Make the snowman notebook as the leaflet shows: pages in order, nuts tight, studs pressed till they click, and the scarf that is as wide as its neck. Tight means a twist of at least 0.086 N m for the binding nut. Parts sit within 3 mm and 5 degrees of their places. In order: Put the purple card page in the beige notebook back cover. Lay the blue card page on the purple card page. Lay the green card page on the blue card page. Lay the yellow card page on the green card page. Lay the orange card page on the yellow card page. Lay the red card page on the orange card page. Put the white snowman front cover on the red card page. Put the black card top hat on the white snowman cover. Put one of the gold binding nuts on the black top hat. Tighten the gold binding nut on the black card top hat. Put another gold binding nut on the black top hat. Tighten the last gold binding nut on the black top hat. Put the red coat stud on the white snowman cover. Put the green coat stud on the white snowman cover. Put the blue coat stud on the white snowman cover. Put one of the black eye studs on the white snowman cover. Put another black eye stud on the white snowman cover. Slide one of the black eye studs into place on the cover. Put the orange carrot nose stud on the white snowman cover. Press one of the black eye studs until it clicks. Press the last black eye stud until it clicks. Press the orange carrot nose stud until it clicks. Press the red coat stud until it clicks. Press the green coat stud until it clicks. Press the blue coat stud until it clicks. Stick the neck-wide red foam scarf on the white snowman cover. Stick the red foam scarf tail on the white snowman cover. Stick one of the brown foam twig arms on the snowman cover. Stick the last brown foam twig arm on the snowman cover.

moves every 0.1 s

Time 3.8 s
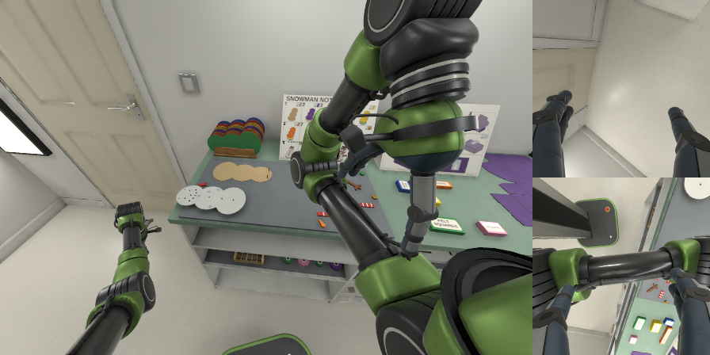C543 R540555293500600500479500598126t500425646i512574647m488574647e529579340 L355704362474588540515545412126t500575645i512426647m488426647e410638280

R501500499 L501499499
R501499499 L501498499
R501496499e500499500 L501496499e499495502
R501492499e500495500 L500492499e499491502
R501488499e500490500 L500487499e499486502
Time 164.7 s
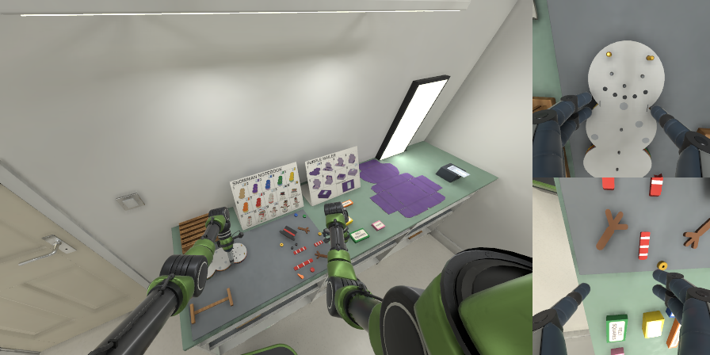C543 R584721363505599516450489586086t500448646i512551647m488551647e556655284 L452729353499600500539500408081t500550645i512452647m488452647e443634292

L499492498502499500500
L499486497506499499500
L499481496511500499500
L499480496513500499500
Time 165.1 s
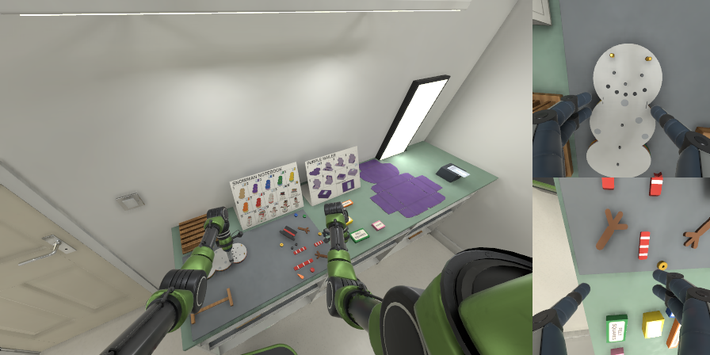C543 R584721363505599516450489586086t500448646i512551647m488551647e556655284 L452725353500600506539506408081t500550645i512452647m488452647e443640285

L500482496512500499500
L500488497508500499500
hold
L499497499502500500500
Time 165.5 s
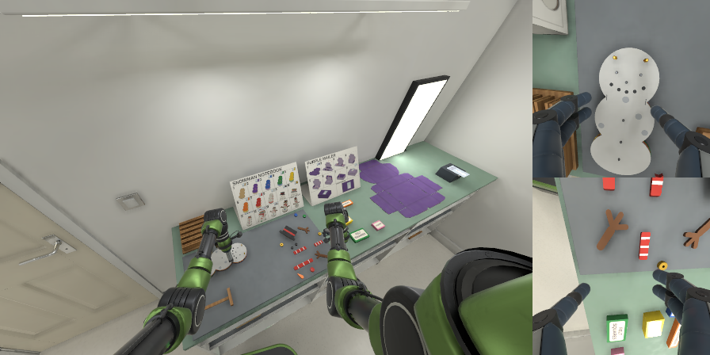C543 R584720363505599516450489586086t500448646i512551647m488551647e556655285 L452722353501599515539513409081t500550645i512452647m488452647e443647276

hold
hold
hold
hold
R500494499e500494503 L500494498e500493502
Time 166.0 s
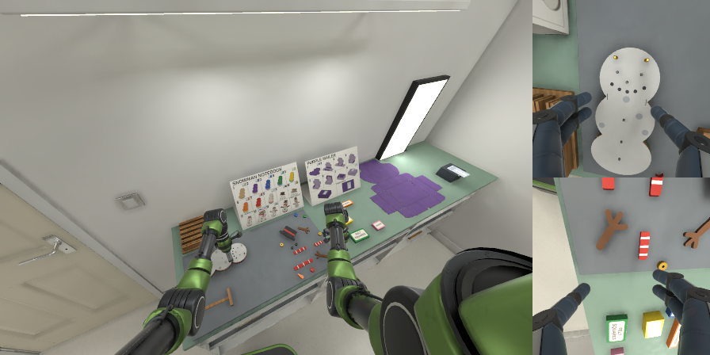C543 R584720363505599516450489586086t500448646i512551647m488551647e556655284 L452722353501599515539514409081t500550645i512452647m488452647e443648275

R500486499e500486503 L500487499e500485503
R499479499e500478503 L500479499e500478503
R499476499e500476503 L499477499e500475503
R499481499e500480502 L499481498e500480503
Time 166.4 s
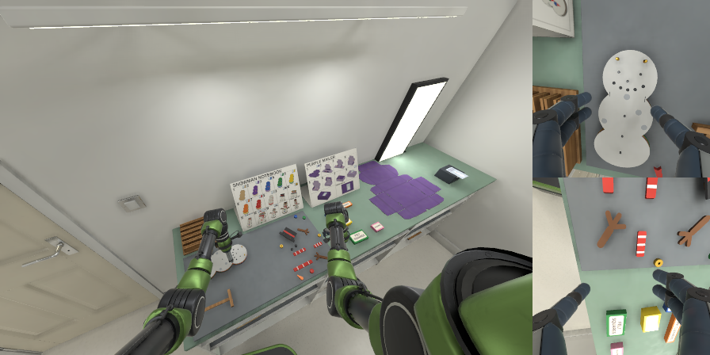C543 R584720363505599516450489586086t500448646i512551647m488551647e556655284 L452722353501599515539514409081t500550645i512452647m488452647e443648275

L499489498
hold
hold
hold
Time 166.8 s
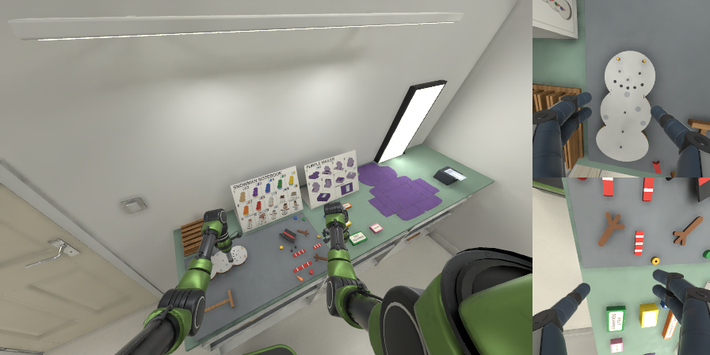C543 R584721364505599516450489586086t500448646i512551647m488551647e556655285 L452722353501599515539514409081t500550645i512452647m488452647e443648275

hold
B499498508
B497494523
B496490539
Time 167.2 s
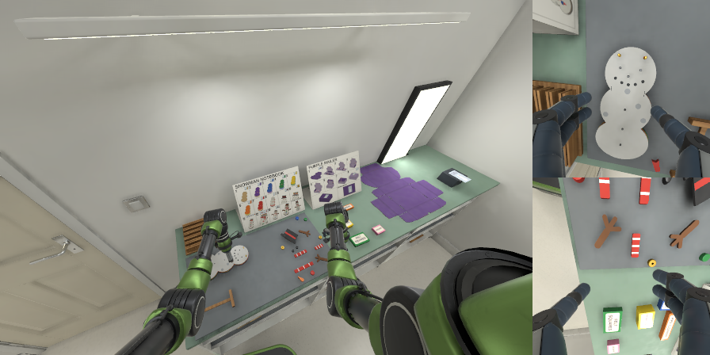C543 R584721363505599516450489586086t500448646i512551647m488551647e557655284 L452722353501599515539514409081t500550645i512452647m488452647e443648275

B495486552
B494483563
B494482570
B494482573
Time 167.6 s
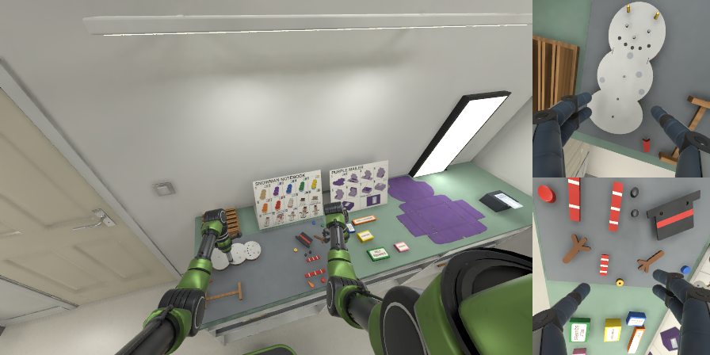C543 R584721363505599516450489586086t500448646i512551647m488551647e556655285 L452722353501599515539514409081t500550645i512452647m488452647e443648275

B494482571
R499499499 B494483565
B495486554
B496490541
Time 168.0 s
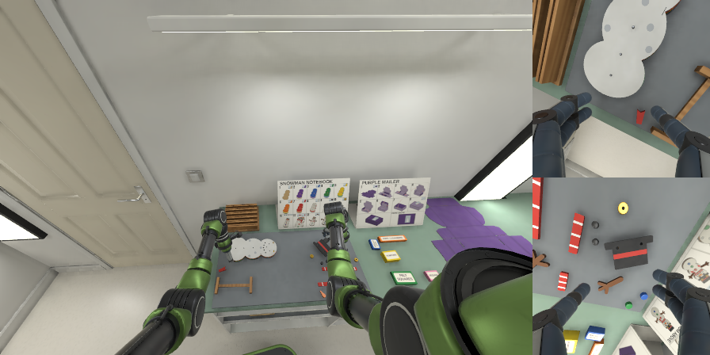C543 R584721364505599516450489586086t500448646i512551647m488551647e556655285 L452722353501599515539514409081t500550645i512452647m488452647e443648275

B497494525
B499497510
hold
hold
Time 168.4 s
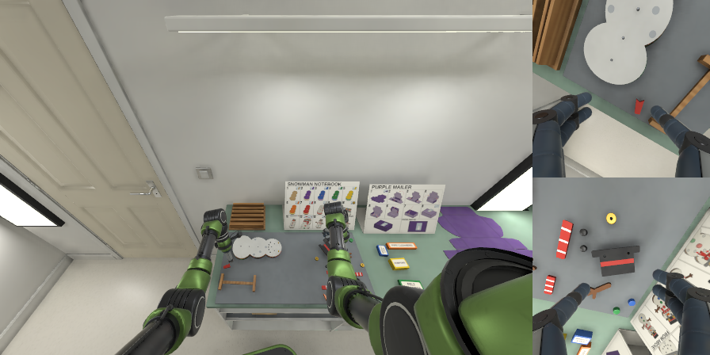C543 R584721364505599516450489586086t500448646i512551647m488551647e556655285 L451722353501599516539514409081t500550645i512452647m488452647e442648275

hold
hold
hold
R500512500495500501500
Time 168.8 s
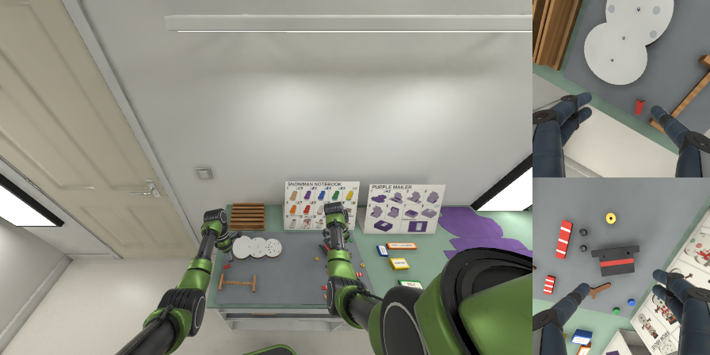C543 R584721363505599516450489586086t500448646i512551647m488551647e556655284 L452722353501599515539514409081t500550645i512452647m488452647e443648275

R500526501490500503500
R500535503487500504500
R500535502487500504500
R499524501491500503500
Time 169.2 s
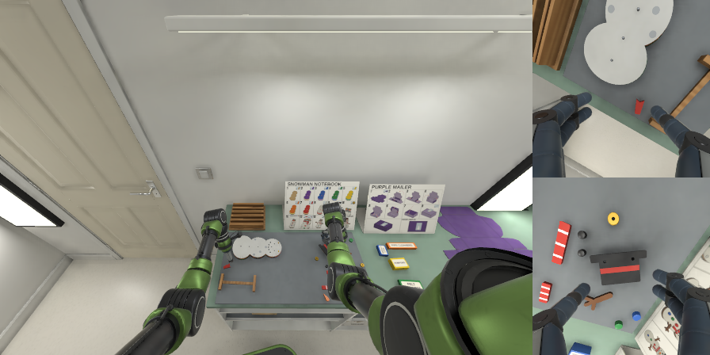C543 R584730364501600504450497587086t500448646i512551647m488551647e558650295 L452722353501599516539514409081t500550645i512452647m488452647e443648275

hold
hold
hold
hold
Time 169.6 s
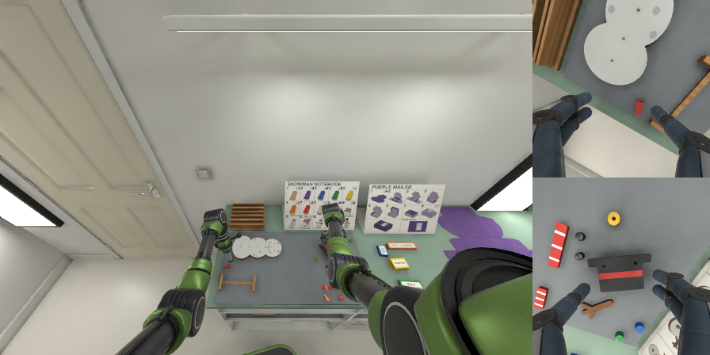C543 R584733364500600500450500587086t500448646i512551647m488551647e559647299 L452722353501599515539514409081t500550645i512452647m488452647e443648275

hold
hold
hold
hold
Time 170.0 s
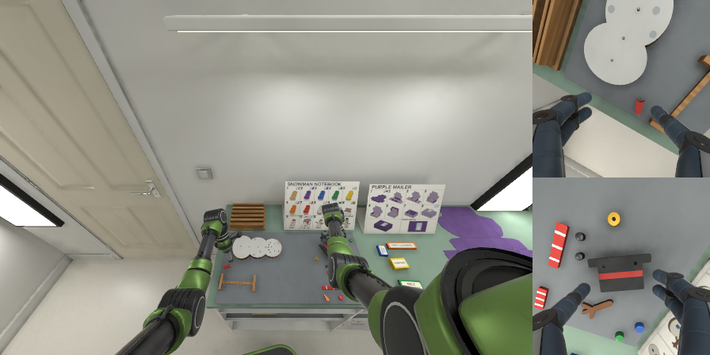C543 R584733364500600500450500587086t500448646i512551647m488551647e559647299 L452722353501599515539514409081t500550645i512452647m488452647e443648275

R499499500
hold
hold
R499499499
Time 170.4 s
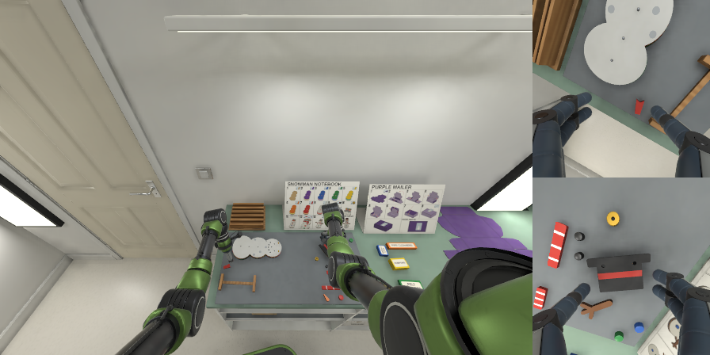C543 R584733364500600500450500587086t500448646i512551647m488551647e559647300 L452722353501599515539514409081t500550645i512452647m488452647e443648275

hold
hold
R501506498
R502512497
R502516497
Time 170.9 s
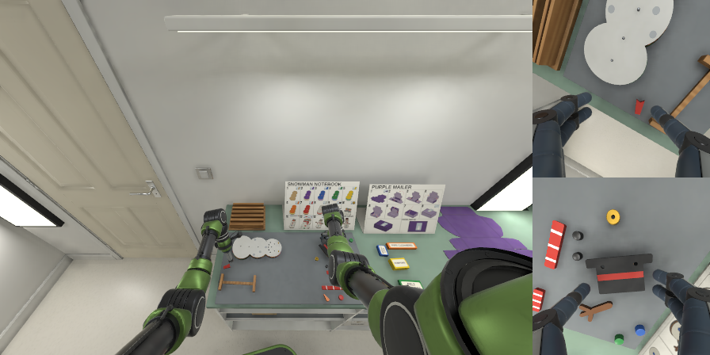C543 R584736364500600500450500587086t500448646i512551647m488551647e560646301 L452722353501599515539514409081t500550645i512452647m488452647e443648275

R501515498
R500510498
hold
hold
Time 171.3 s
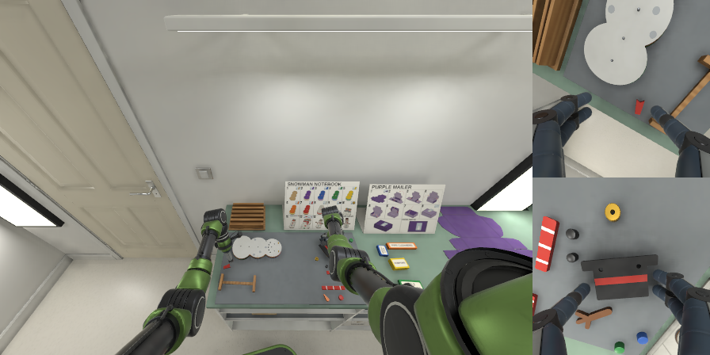C543 R585739364500600500450500587086t500448646i512551647m488551647e560644303 L452722353501599515539514409081t500550645i512452647m488452647e443648275

Rt500504500i500496500m500496500
Rt500512500i500488500m500488500
Rt500512500
Rt500503500i500498500m500498500
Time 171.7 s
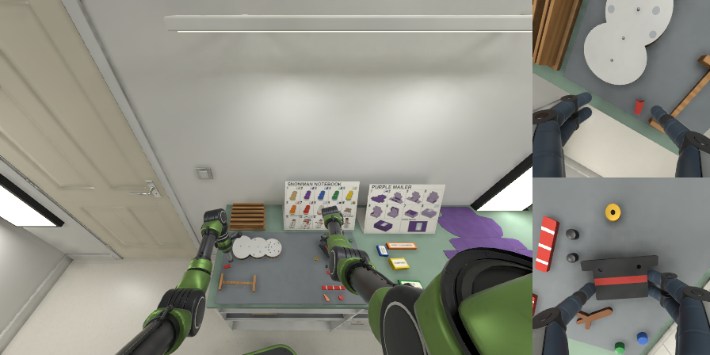C543 R585739364500600500450500587070t500456646i512543647m488543647e560644303 L452722353501599515539514409081t500550645i512452647m488452647e443648275

Rt500509499i500494499m500494499
Rt500518498i500488499m500487499
Rt500523496i500483498m500482498
Rt500520496
Rt500521496i500481498m500480498
Rt500520497i500482498m500481498
Rt500519497i500483498m500482498
Rt500518497i500484498m500483498
Rt500517497
Rm500484498
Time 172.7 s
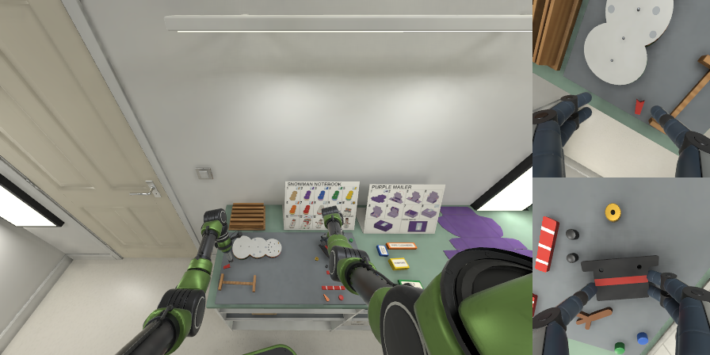C543 R585739364500600500450500587066t500459645i512542646m488542647e560644303 L452722353501599515539514409081t500550645i512452647m488452647e443648275

Ri500485498
hold
hold
R499498498
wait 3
R500496498
R499493498
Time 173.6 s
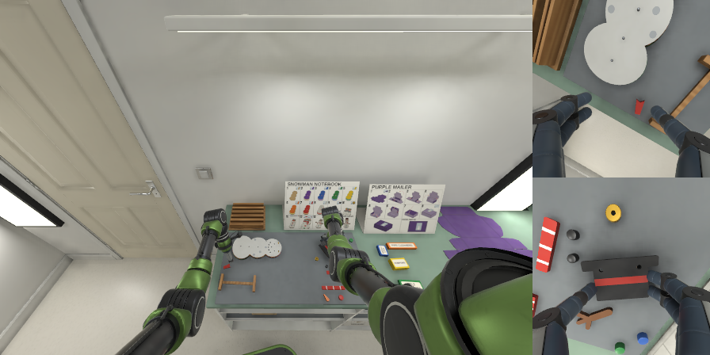C543 R584739364500600500450500587066t500459645i512542646m488542647e560644303 L452722353501599515539514409081t500550645i512452647m488452647e443648275

R496485498503501499500
R490478498506502499500
R478471498511506498500
R465469497516509498500
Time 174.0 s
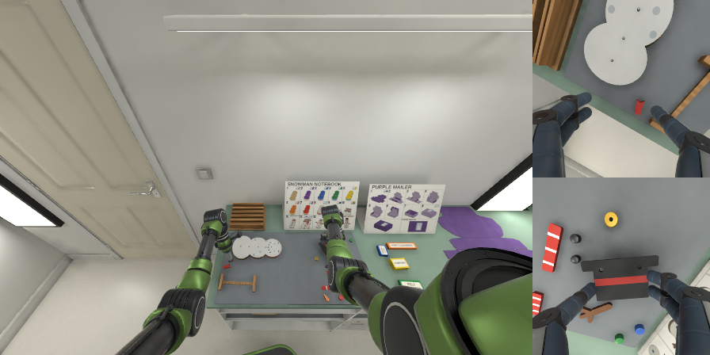C543 R582734364501600505452496588066t500459645i512542646m488542647e558649295 L452722353501599515539514409081t500550645i512452647m488452647e442648275

R450473497518513500500
R438480497518516503500
R429488498515519506500
R423494499512520509500
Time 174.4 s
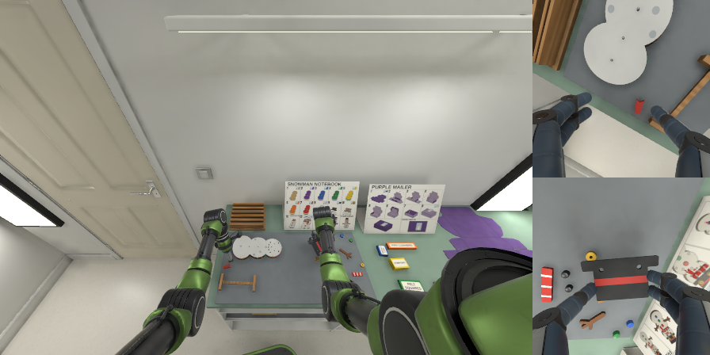C543 R565727364502597523466479592066t500459645i512542646m488542647e552656282 L452722353501599515539514409081t500550645i512452647m488452647e443648275

R421498500508521511500
R422501500503520511500
R428505501494519509500
R437510501486517506500
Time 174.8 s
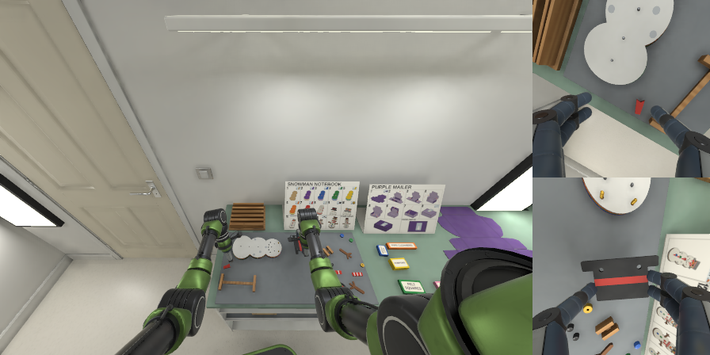C543 R542727365498596529489471595066t500459645i512542646m488542647e547657280 L452722353501599516539514409081t500550645i512452647m488452647e443648275

R450514502480514503500
R464516502478510500500
R478514502481506499500
R488511500486503499500
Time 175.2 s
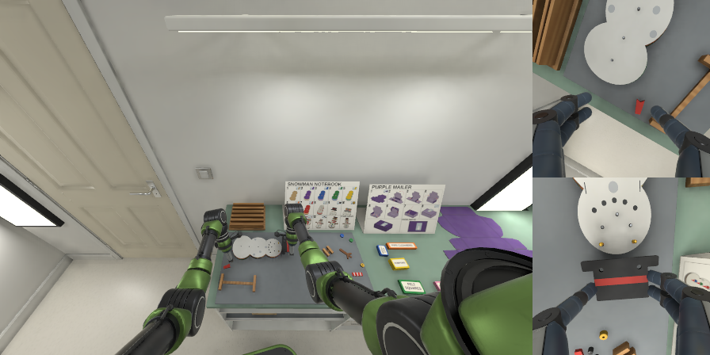C543 R529732365499599510501490599066t500459645i512542646m488542647e542649296 L452722353501599515539514409081t500550645i512452647m488452647e443648275

R495507498
R498504497495500500500
hold
hold
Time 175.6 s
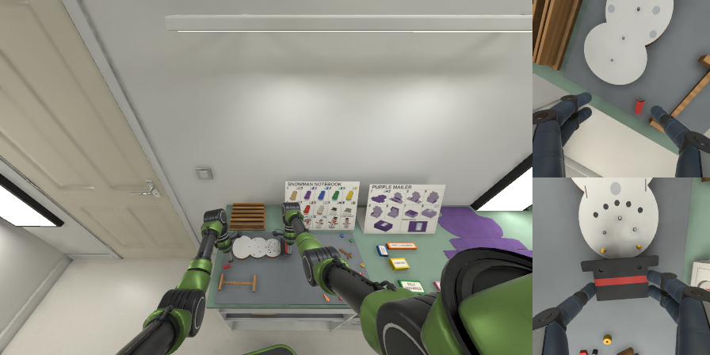C543 R527734365500600500503500600066t500459645i512542646m488542647e540644303 L452722353501599515539514409081t500550645i512452647m488452647e443648275

hold
hold
hold
hold
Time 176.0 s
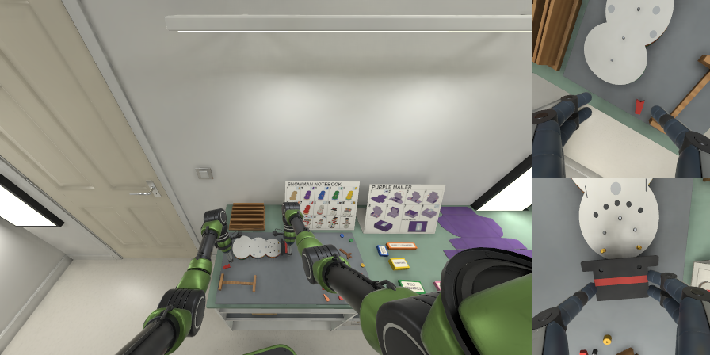C543 R527734365500600500503500600066t500459645i512542646m488542647e540644304 L452722353501599515539514409081t500550645i512452647m488452647e443648275

R495499499
R490500500
R485500501
R484500502
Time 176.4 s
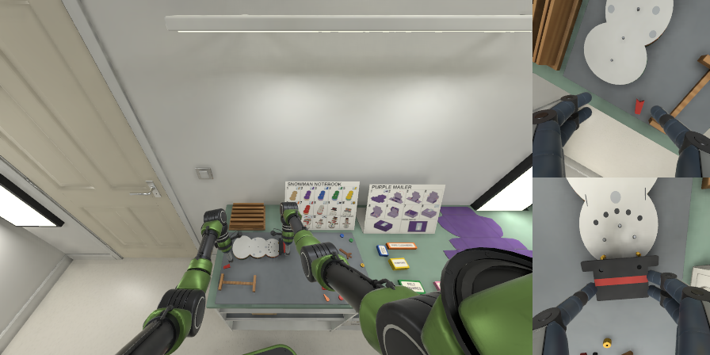C543 R524735366500600500503500600066t500459645i512542646m488542647e539642305 L452722353501599515539514409081t500550645i512452647m488452647e443648275

R487499501
R492499499500499500500
hold
hold
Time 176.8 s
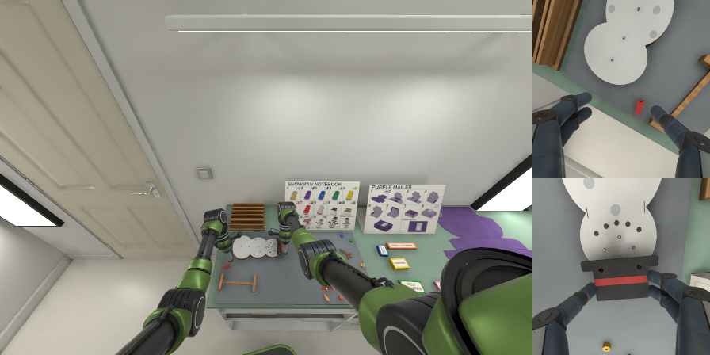C543 R522735366500600500502500600066t500459645i512542646m488542647e538641307 L452722353501599515539514409081t500550645i512452647m488452647e443648275

hold
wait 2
R500499499t500516498m500485498
hold
hold
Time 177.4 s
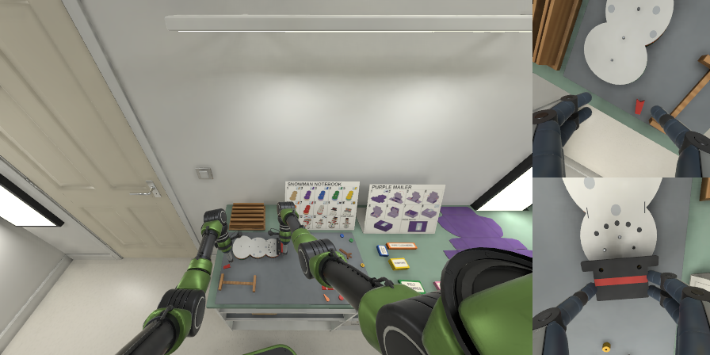C543 R522735366500600500502500600066t500459645i512541646m488542646e538641307 L452722353501599515539514409081t500550645i512452647m488452647e443648275

R500499499
R500500499
R500501499
R500503498i500486498
hold
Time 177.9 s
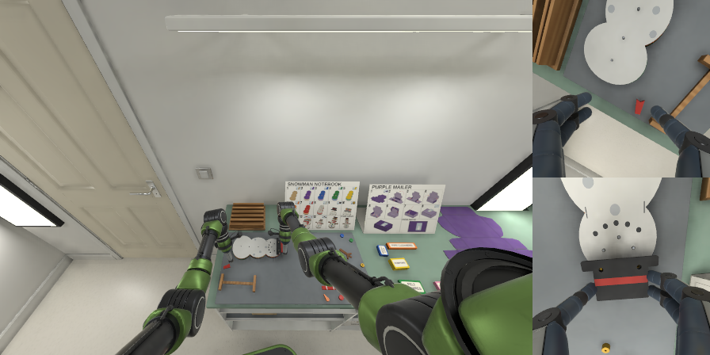C543 R522736366500600500502500600066t500459645i512541646m488542646e537640308 L452722353501599515539514409081t500550645i512452647m488452647e443648275

hold
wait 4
R501499498
hold
hold
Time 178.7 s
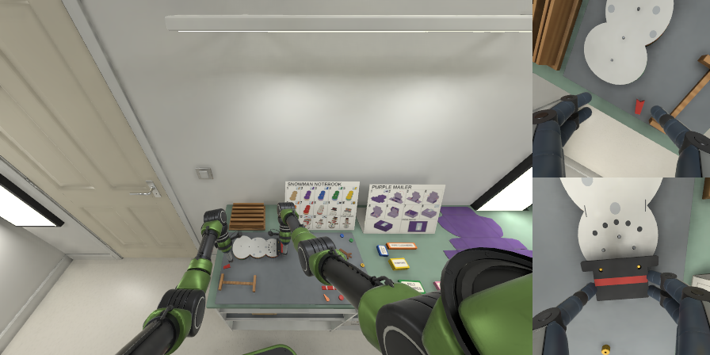C543 R522736366500600500502500600066t500459645i512541646m488542646e537640308 L452722353501599515539514409081t500550645i512452647m488452647e443648275

R501501498
R500503498
R500505498
R500505498
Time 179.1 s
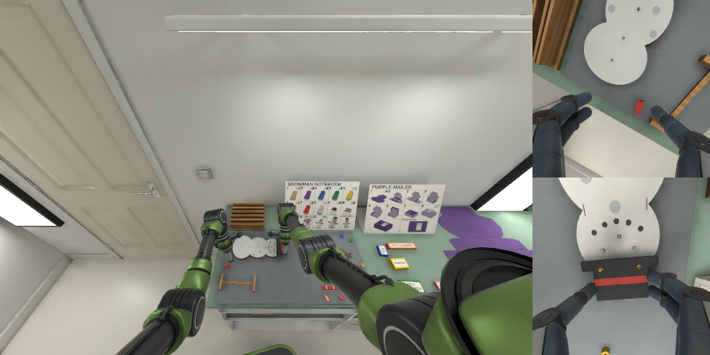C543 R522738366500600500502500600066t500458645i512541646m488542646e537639310 L452722353501599515539514409081t500550645i512452647m488452647e443648275

hold
hold
hold
R501499498
hold
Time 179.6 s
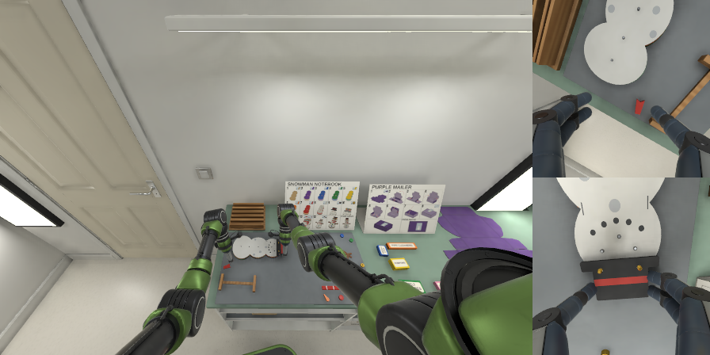C543 R522738366500600500502500600066t500458645i512541646m488542646e537638311 L452722353501599515539514409081t500550645i512452647m488452647e443648275

hold
hold
hold
R500498498
Rt500512499i500490499m500489499
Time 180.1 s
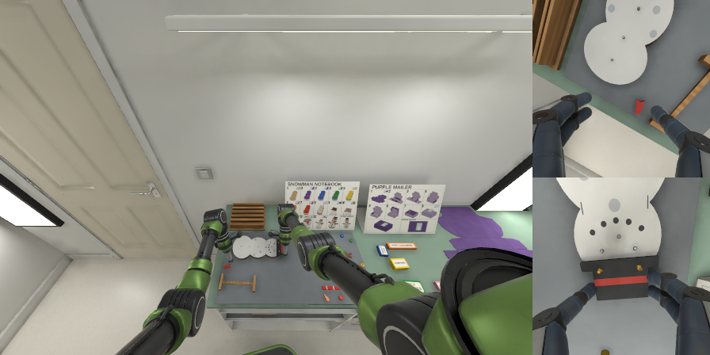C543 R522739366500600500502500600066t500458645i512541646m488542646e537637311 L452722353501599515539514409081t500550645i512452647m488452647e443648275

Rt500504500i500497500m500496500
Rt500499500i500501500m500501500
Rt500498500i500502500m500502500
Rt500497500i500503500m500503500
Rt500496500i500504500m500504500
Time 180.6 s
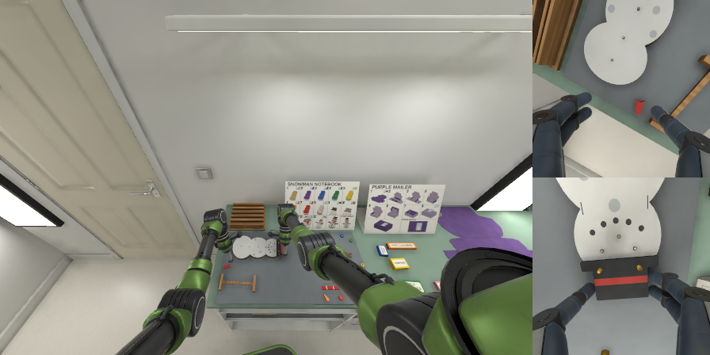C543 R522739366500600500502500600071t500456645i512544646m488544647e537637311 L452722353501599515539514409081t500550645i512452647m488452647e443648275

Rt500495500i500504500m500504500
Rt500497500m500502500
hold
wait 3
R500496498501500500500
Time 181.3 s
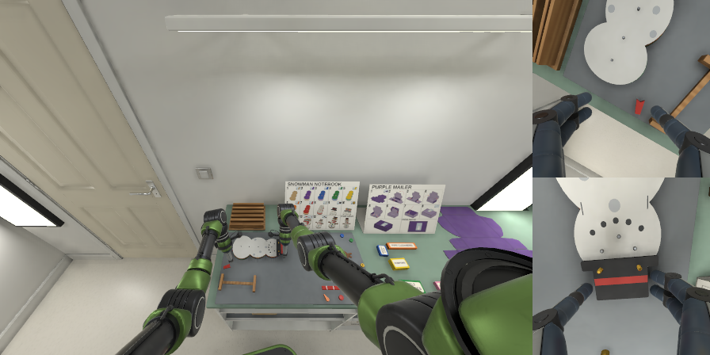C543 R522739366500600500502500600079t500452645i512547646m488547647e537637311 L452722353501599515539514409081t500550645i512452647m488452647e443648275

R500492498502500500500
R501485497505499501500
R504479495509499502500t500504500i500496500m500497500
R514476492515498503500t500512500i500487500m500488500
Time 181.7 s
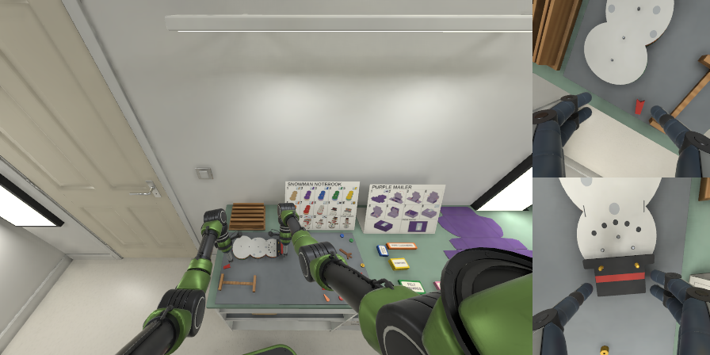C543 R522735366499600504501496600078t500452645i512547646m488547647e538644303 L452722353501599515539514409081t500550645i512452647m488452647e443648274

R526477489521496503500t500513500m500488500
R544481485521494502500t500512500i500488500m500488500
R558486482519491499500t500512500i500488500m500488500
R571492481513489496500t500512500i500488500m500488500
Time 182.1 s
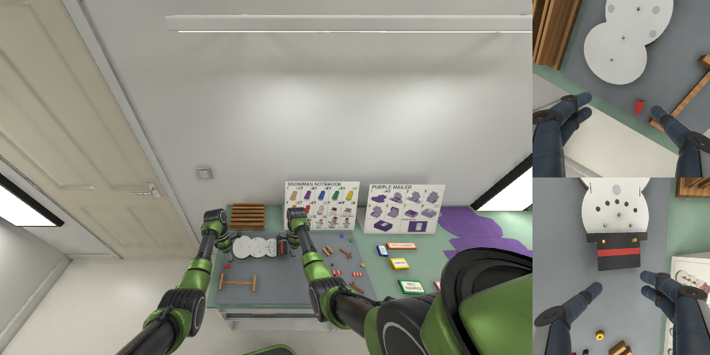C543 R533729364496597524496476597049t500467645i512532646m488533647e545656282 L452722353501599515539514409081t500550645i512452647m488452647e443648275

R578496480507488493500t500504500i500497500m500496500
R582498480502488492500t500506499i500495500m500495499
R584499480498488491500t500502500i500498500m500497500
R585499480495488491500t500504500i500496500m500495500
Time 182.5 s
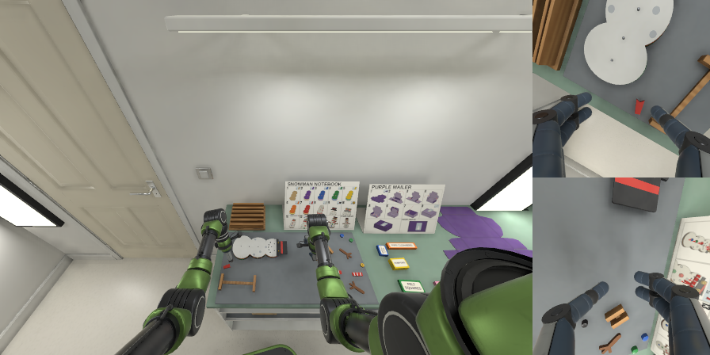C543 R557728358499596529482471594033t500475645i512525646m488526646e551659272 L452722353501599515539514409081t500550645i512452647m488452647e443648275

R585499480493488491500t500503500m500497500
R585499480490488492500t500512497i500491498m500491498
R585499481487488494500t500501500i500499500m500499500
R586499481484487497500t500498501
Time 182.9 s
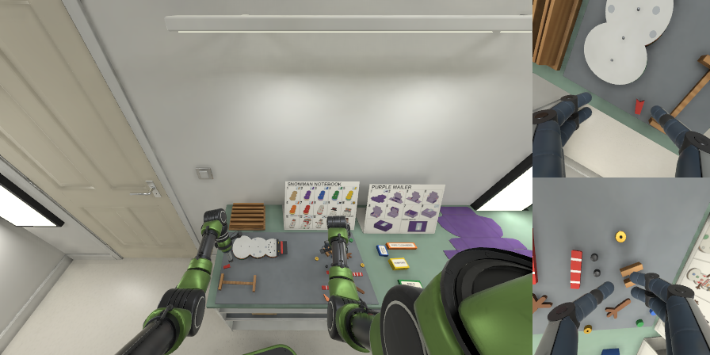C543 R584728352503598521468481593020t500483644i512519645m488519646e556659273 L452722353501599516539514409081t500550645i512452647m488452647e443648275

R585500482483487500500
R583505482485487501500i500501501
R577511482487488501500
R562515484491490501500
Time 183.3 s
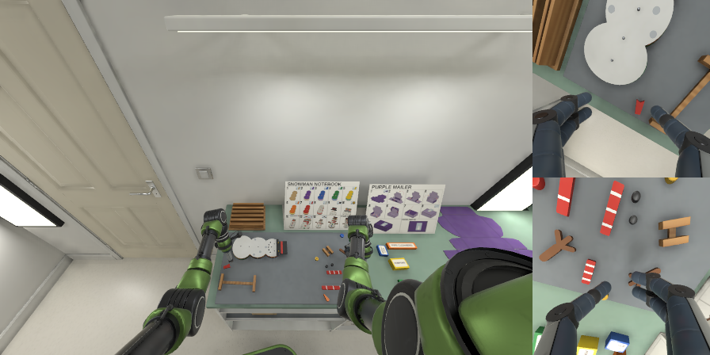C543 R609730346500600505455496589027t500477646i512522647m488522646e565655282 L452722353501599515539514409081t500550645i512452647m488452647e442648275

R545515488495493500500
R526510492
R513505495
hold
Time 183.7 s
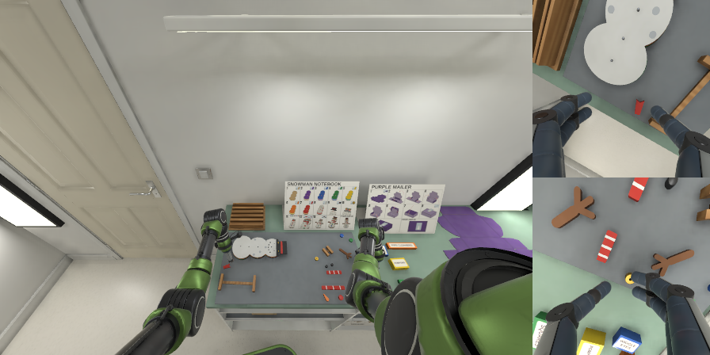C543 R620734344500600500450499587027t500477646i512522647m488522646e571652287 L451722353501599515539514409081t500550645i512452647m488452647e442648275

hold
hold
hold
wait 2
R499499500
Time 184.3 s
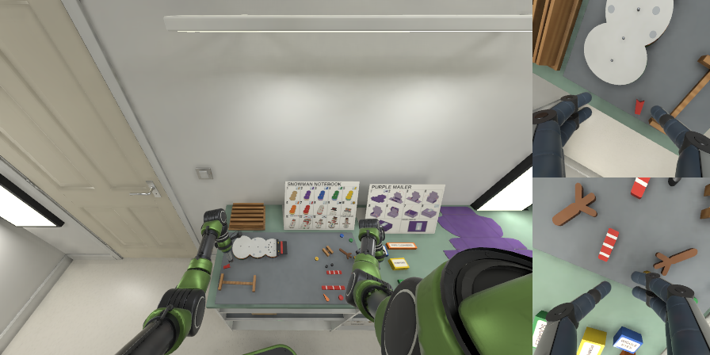C543 R621734344500600500450500587027t500477646i512522647m488522646e571651287 L451722353501599515539514409081t500550645i512452647m488452647e442648275

hold
hold
hold
R498496501500493500500
R498493502500483500500
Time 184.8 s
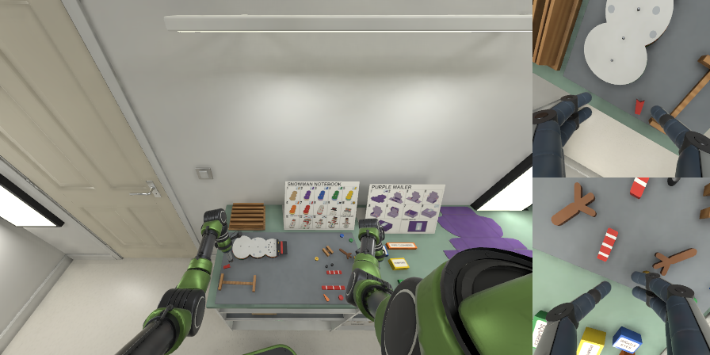C543 R621734344500600500449500586027t500477646i512522647m488522646e571651287 L451722353501599515539514409081t500550645i512452647m488452647e442648275

R496489505500467500500
R495486506500453500500
R494485508500441500500
R494487509500435500500
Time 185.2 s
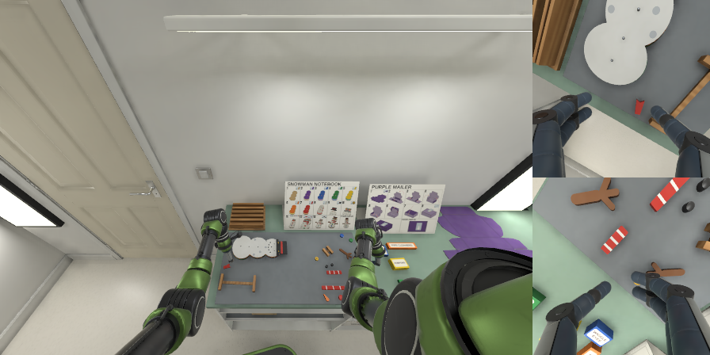C543 R620731346499600500418499557027t500477646i512522647m488522646e566655281 L451722353501599515539514409081t500550645i512452647m488452647e442648275

R494492510500432499500
R494497510500431499500
R494502510501432499500
R495507509501434499500
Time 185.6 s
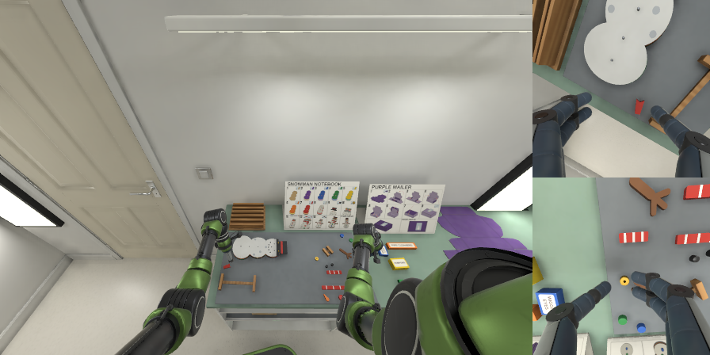C543 R618729350499600499401499488027t500477646i512522647m488522646e562658272 L452722353501599515539514409081t500550645i512452647m488452647e443648275

R495510509502440499500
R496511508502447499500
R497510506502459500500
R498507504501470500500
